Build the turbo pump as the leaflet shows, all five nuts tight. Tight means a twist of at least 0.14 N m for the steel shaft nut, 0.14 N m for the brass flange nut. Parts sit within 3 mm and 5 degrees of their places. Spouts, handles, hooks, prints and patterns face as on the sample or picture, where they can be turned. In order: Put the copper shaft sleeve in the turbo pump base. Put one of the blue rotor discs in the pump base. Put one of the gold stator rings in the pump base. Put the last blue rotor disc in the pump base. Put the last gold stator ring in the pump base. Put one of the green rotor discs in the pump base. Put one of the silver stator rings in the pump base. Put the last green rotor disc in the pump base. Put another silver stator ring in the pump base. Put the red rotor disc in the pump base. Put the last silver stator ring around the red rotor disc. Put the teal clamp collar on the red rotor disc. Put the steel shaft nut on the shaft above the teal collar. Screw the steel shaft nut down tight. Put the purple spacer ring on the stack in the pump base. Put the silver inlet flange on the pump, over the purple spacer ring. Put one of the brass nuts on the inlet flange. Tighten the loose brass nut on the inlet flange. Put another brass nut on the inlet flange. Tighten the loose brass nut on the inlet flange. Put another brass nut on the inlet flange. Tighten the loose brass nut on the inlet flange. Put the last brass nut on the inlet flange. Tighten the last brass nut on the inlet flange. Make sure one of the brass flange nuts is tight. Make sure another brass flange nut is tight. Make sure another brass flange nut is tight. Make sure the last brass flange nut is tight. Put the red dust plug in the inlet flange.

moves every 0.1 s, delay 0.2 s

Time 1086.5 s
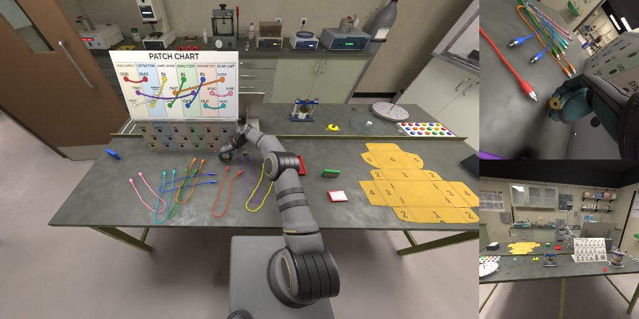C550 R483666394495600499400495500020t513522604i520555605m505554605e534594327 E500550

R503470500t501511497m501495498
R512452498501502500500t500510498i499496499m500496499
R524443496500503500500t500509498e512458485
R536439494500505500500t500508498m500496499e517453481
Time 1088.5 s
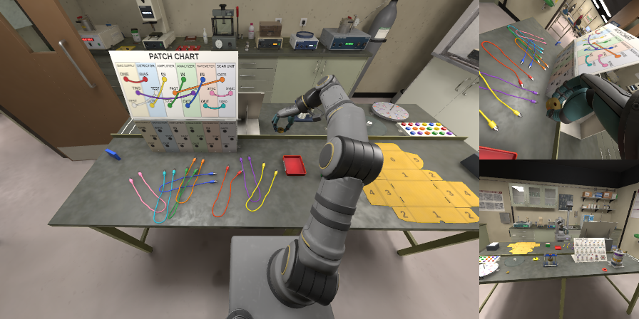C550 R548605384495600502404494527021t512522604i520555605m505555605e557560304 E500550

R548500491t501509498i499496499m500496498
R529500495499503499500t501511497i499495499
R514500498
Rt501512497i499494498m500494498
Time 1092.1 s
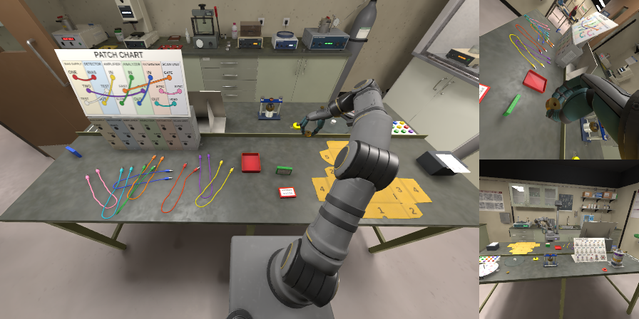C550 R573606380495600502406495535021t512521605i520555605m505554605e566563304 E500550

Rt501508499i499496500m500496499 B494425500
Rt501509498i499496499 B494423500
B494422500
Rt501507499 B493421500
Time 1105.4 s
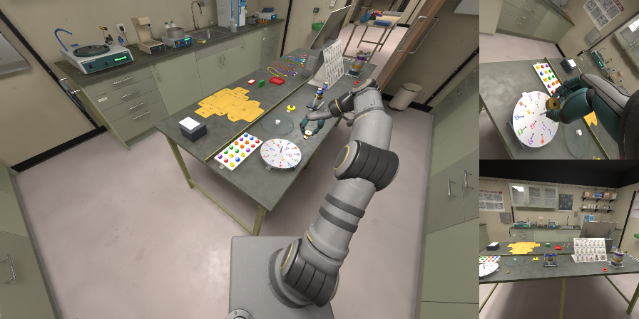C550 R573606380495600502406495535021t512521605i520555605m506554605e564563303 E500550

B506429591
B505430590
Rt500506499 B505431588
B505433586
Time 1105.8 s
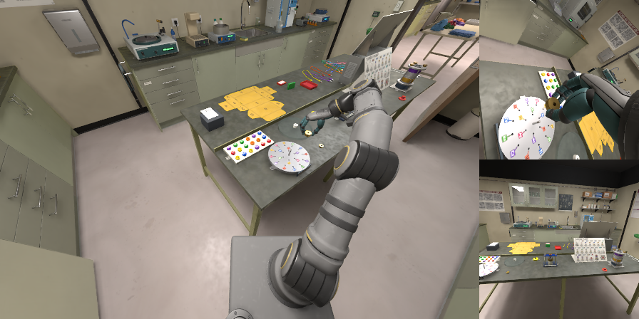C550 R572606380495600502406495535021t513521605i520555605m506554605e564563303 E500550

B505435583
B505438579
B504441575
B504444571
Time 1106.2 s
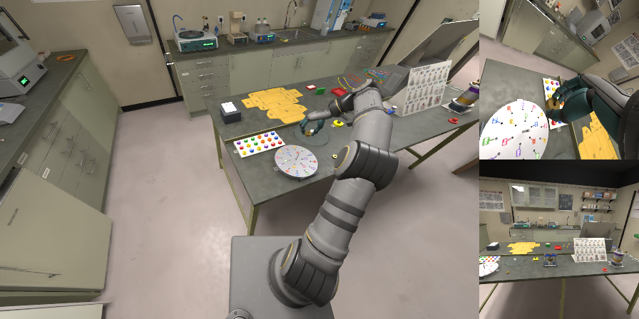C550 R573606380495600502406495535021t513521605i520555605m506554605e564563303 E500550

B503448566
B503453560
B502458554
B502462549
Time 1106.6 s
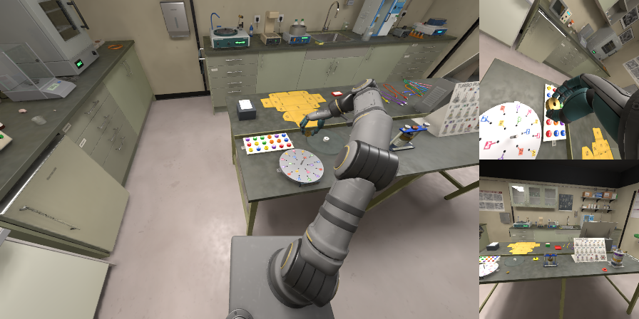C550 R572606380495600502406495535021t513521605i520555605m506554605e564563303 E500550

B501467542
B501472535
B501478528
B501484521
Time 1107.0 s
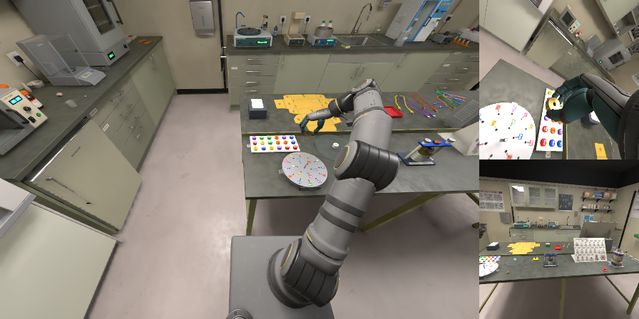C550 R572606380495600502406495535021t513521605i520555605m506554605e564563303 E500550

B500490514
hold
hold
hold
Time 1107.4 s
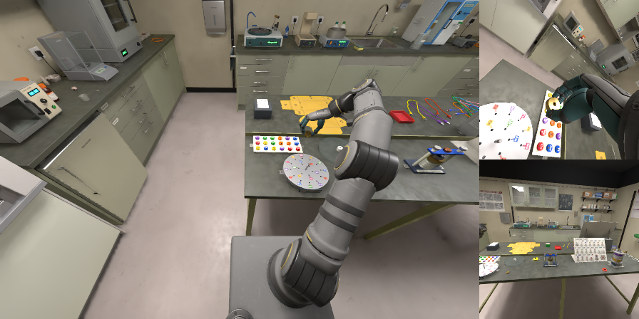C550 R572606380495600502406495535021t513521605i520555605m506554605e565563303 E500550

hold
hold
hold
B500497500
B500492500
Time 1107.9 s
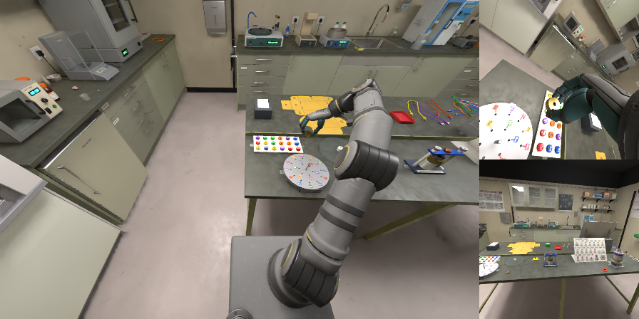C550 R573606380495600502406495535021t513521605i520555605m506554605e566563303 E500550

B499485500
B499478500
B499471500
B499465500
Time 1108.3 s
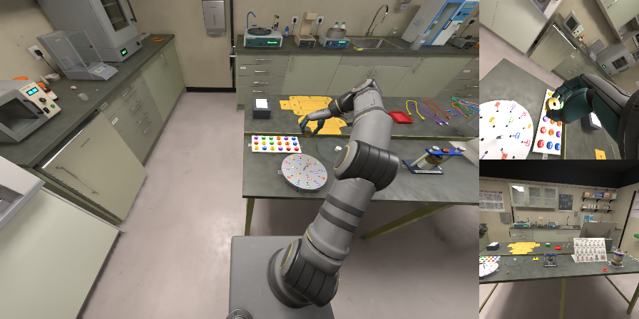C550 R573606380496600502406495535021t513521605i520555605m506554605e565563303 E500550

B499459500
B499454500
B498448499
B498443499
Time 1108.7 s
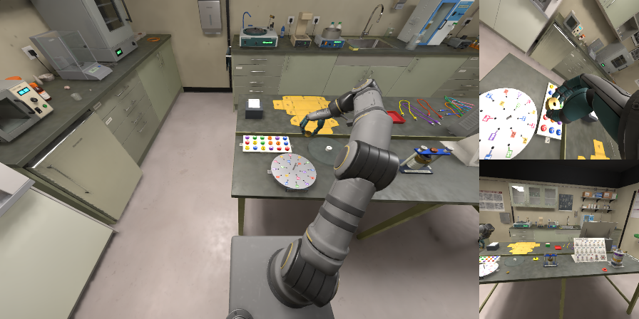C550 R573606380496600502406495535021t513521605i520555605m506554605e564563304 E500550

B498438500
B498434500
B497431500
B497428499
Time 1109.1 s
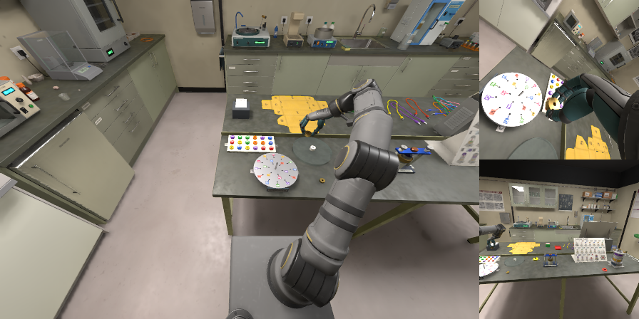C550 R573606380495600502406495535021t513521605i520555605m506554605e563563304 E500550

B498425499
B498423499
B498421500
B497420500
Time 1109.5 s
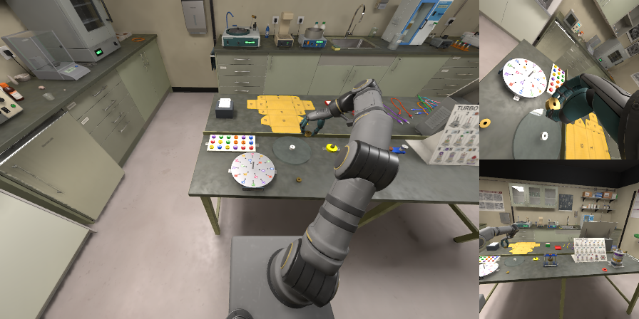C550 R573606380495600502406495535021t513521605i520555605m506554605e562563304 E500550

B497420500
B497421499
B498422499
B498424500
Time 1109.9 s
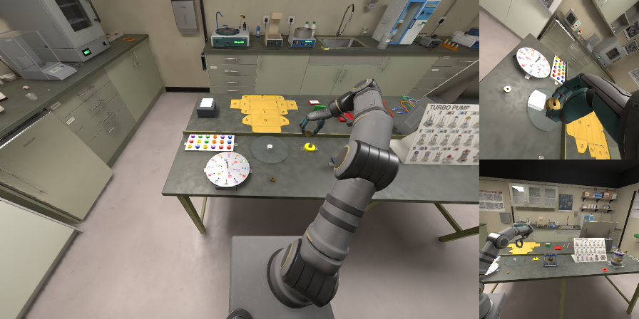C550 R573606380495600502406495535021t513521605i520555605m506554605e562563304 E500550

B498426500
B497428500
B497431499
B498435500
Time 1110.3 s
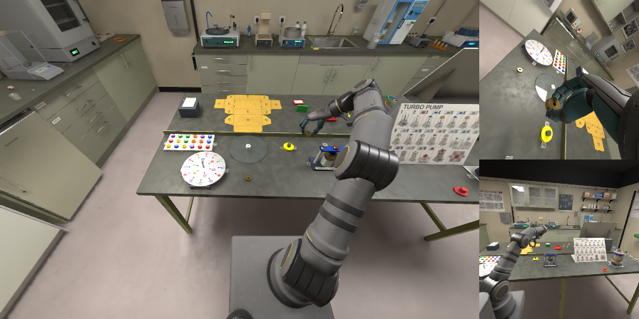C550 R573606380495600502406495535021t513521605i520555605m506554605e562563304 E500550

B498439500
B498444500
B498449499
B499455499
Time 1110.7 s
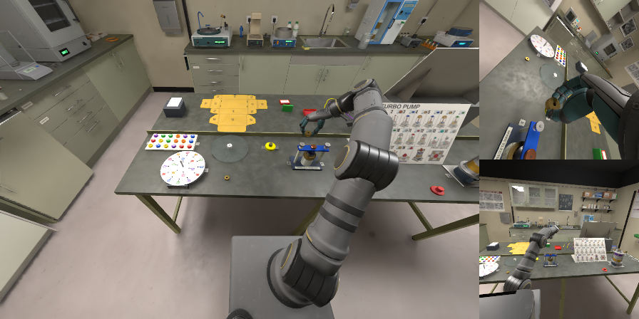C550 R572606380495600502406495535021t513521605i520555605m506554605e563563303 E500550

B499460500
B499467500
B499473500
B499480500
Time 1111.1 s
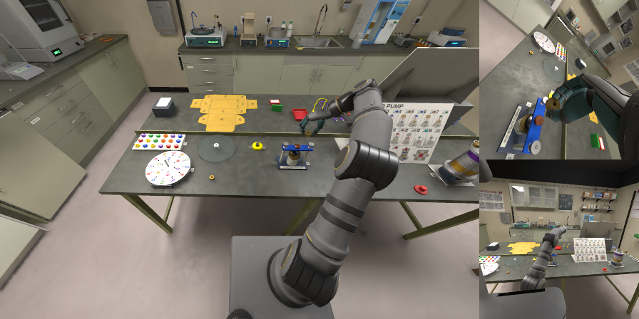C550 R572606380495600502406495535021t513521605i520555605m506554605e564563303 E500550

B500486500
B500493500
B500496500
B499494500
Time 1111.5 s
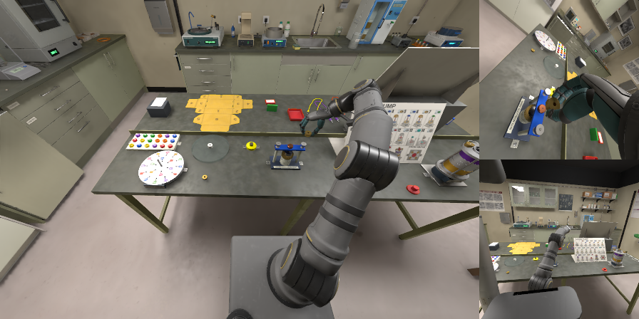C550 R572606380495600502406495535021t513521605i520555605m506554605e565563304 E500550

B499487500
B499479499
B500473499
B499467499
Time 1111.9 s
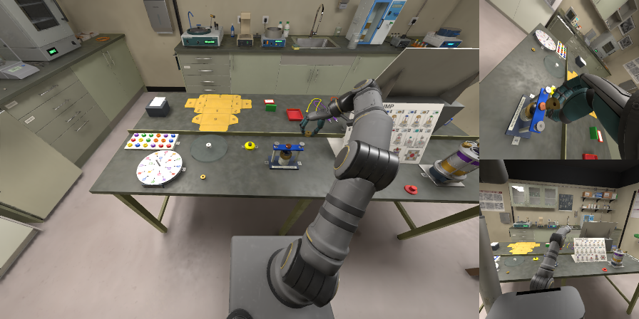C550 R573606380496600502406495535021t513521605i520555605m506554605e565563304 E500550

B499461500
Rt500506499i500498500 B498455499
B499449499
B498444499
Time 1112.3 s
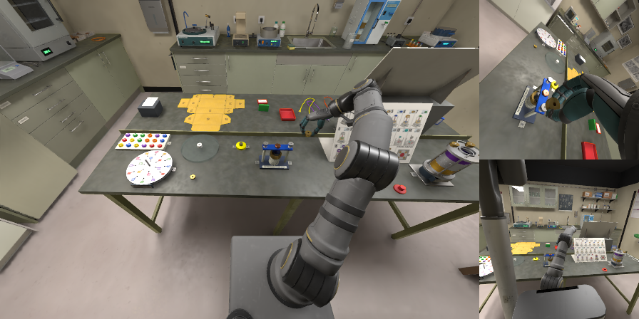C550 R573606380496600502406495535021t513521605i520555605m506554605e564563304 E500550

B498440499
Rt500505499 B498436499
Rt500504499m500498500 B498432499
Rt500503499i499498500 B498429499
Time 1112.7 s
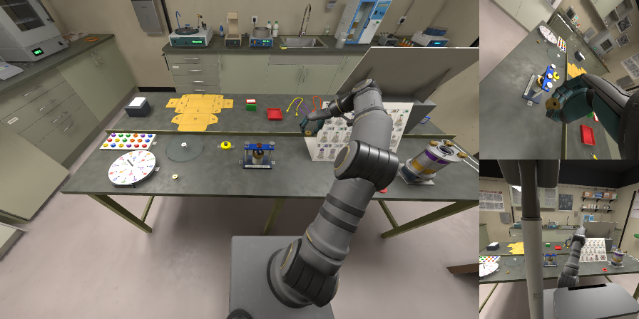C550 R573606380495600502406495535021t512521605i521556606m506554605e563563304 E500550

Rm500499500 B497426498
B497424498
B497422499
Rt501502499 B498421499
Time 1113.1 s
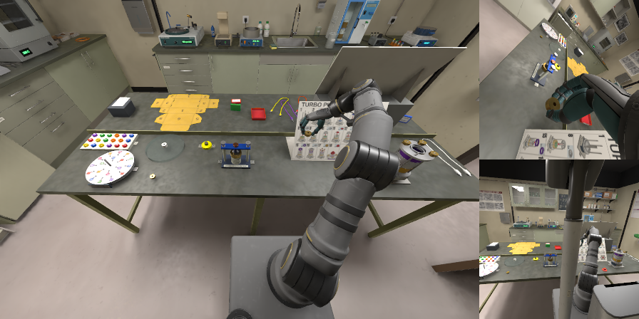C550 R573606380495600502406495535022t512521604i520556606m506555606e562563304 E500550

Rt501503500 B498420499
Rt501504500i500498499 B497420498
Rt501507499i500497499m499497499 B497421498
Rt501506499 B497423498
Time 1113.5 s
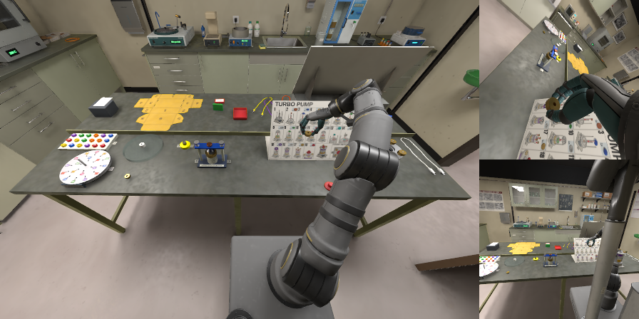C550 R573606380495600502406495535022t512520604i520556606m506555606e562563304 E500550

B498425499
Rt501504499m500498499 B498427499
Ri499498499 B498429499
Rt500503499m500499499 B497433499
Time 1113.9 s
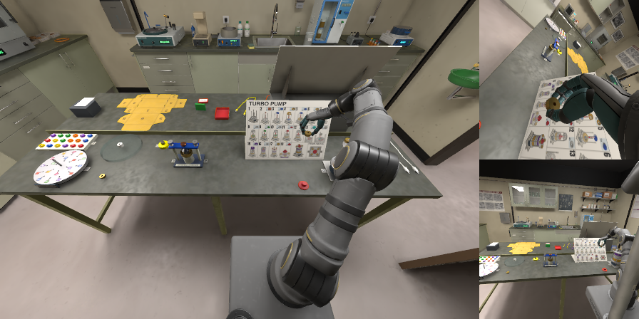C550 R573606380495600502406495535021t513521605i521555606m505554605e562563304 E500550

Rm500499500 B497437499
Rt500506499i500497500m500498500 B498441499
Rt501510498i499495499m500496499 B499446499
Rt501512498i499494499m500495498 B499451499
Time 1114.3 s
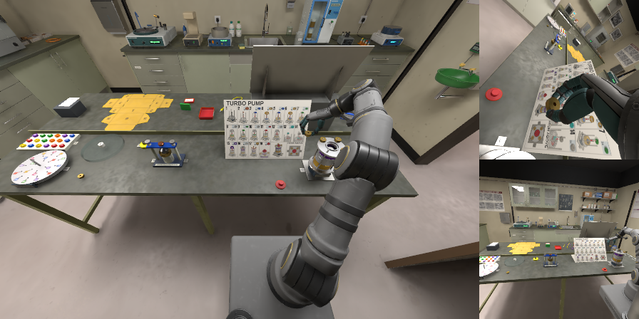C550 R572606380495600502406495535021t512521604i520555605m505554605e562563304 E500550

Rt501509498m500496498 B498457499
Rt501507499i500496499m500497499 B498463499
Rt500505499i500497499m500498499 B499469499
Rt500504499 B500475500
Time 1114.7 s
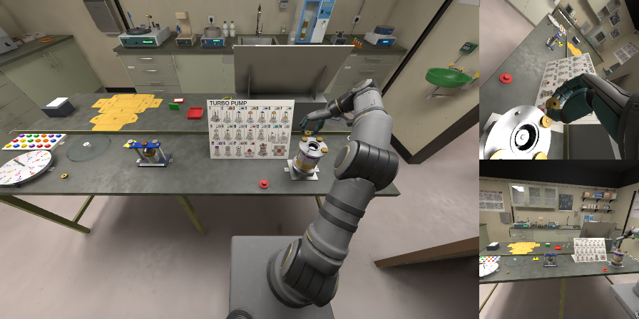C550 R572606380495600502406495535020t513522604i520555606m505553605e563563304 E500550

Rm500499499 B500482500
Rt501504499 B499489500
Ri499498500m500499500 B499495500
Rt501505499i499497499m500498500
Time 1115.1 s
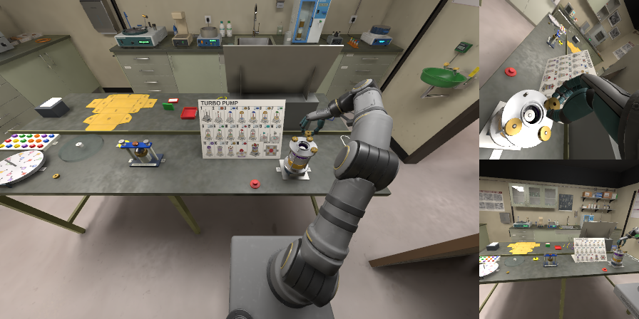C550 R572606380495600502406495535021t512521605i521555605m505554605e565563303 E500550

Rt501507499i499496499
Rt501506499
hold
Rt500505499i500497499
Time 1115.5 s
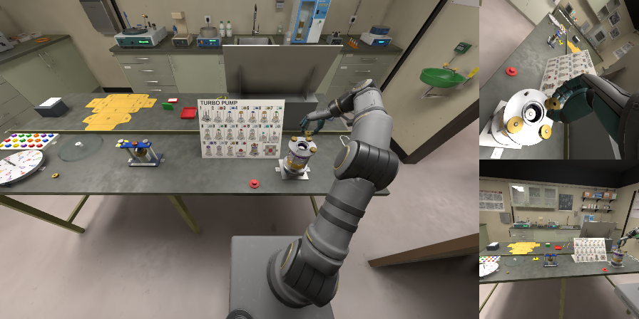C550 R573606380495600502406495535021t512521604i520555605m505554605e566563303 E500550

hold
hold
R496500496500493500500t501504499
R492500492500485500500
R486501487500474500500
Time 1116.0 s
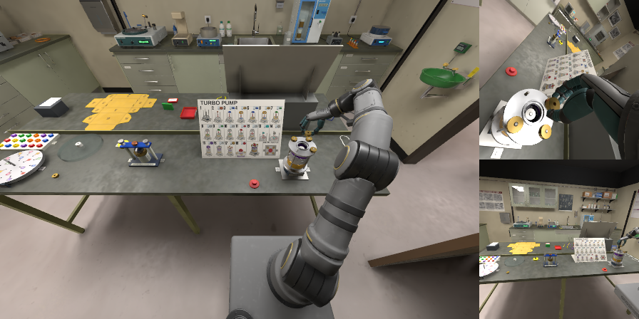C550 R573606380495600502406495535021t512521604i521555605m505554606e566563303 E500550

R482502483500466500500
R481506481500463500500t501507499m500498499
R482509482500465500500i499496500m500497499
R486515487499475500500t501508498i499496499
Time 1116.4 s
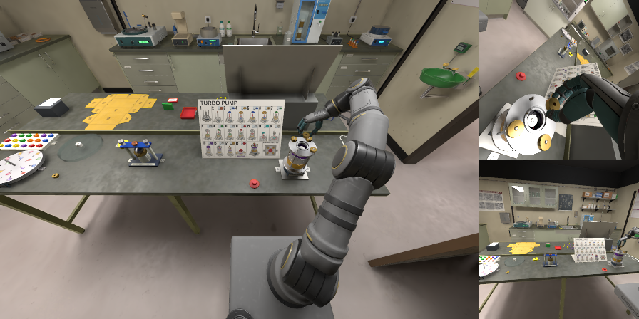C550 R569606377495600501401495512021t512521604i521555605m505554605e566565305 E500550

R491518492499484500500t501506499
R496515496t500505499i499497499m500498499
Rt500504499
hold
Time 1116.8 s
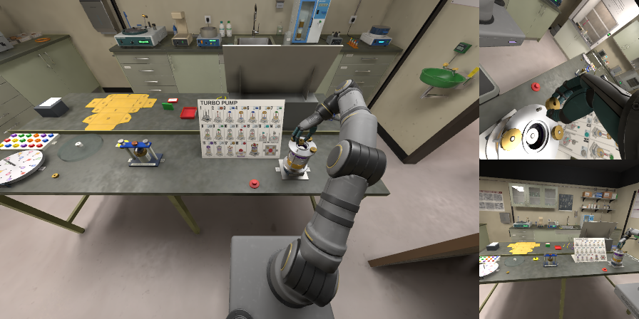C550 R564610372495600499402495479020t513522604i520555605m505554605e564566308 E500550

hold
hold
Rt501507499i500496499
Rt501508499m500497499
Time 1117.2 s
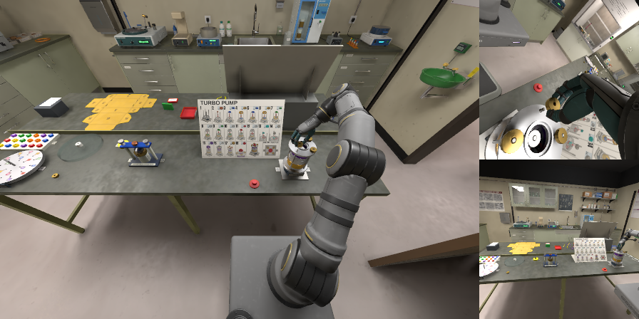C550 R563613371495600499403495477021t512521604i520555605m505553605e564566308 E500550

hold
Rt501507499i499496499
Rt501505499i499497499m500498499
hold
